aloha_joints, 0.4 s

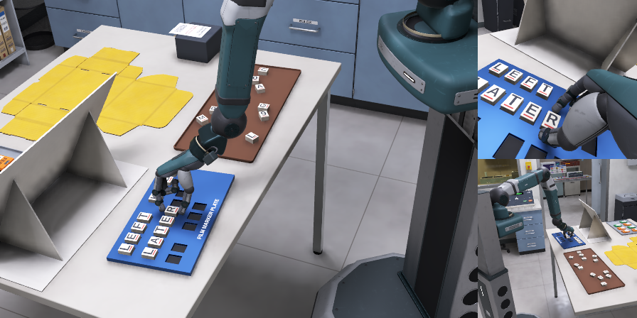R joints 3 69 101 -33 35, 634 4 27, 20 34 -92, 86 -50 0, 19, tips 16 24 124, 16 69 126, 7 45 62. Torso joints 788. Base. Camera 689 1049 937, -16 -78 -61, -97 23 -5
[0.049, 1.211, 1.757, -0.572, 0.614, 0.19, 0.016, 0.024, 0.124, 0.016, 0.069, 0.126, 0.007, 0.045, 0.062, 0.788, 0.000, 0.000, 0.000]

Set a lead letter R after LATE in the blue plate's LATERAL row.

[0.049, 1.187, 1.776, -0.567, 0.614, 0.22, 0.016, 0.022, 0.124, 0.016, 0.070, 0.126, 0.007, 0.045, 0.062, 0.788, 0.000, 0.000, 0.000]
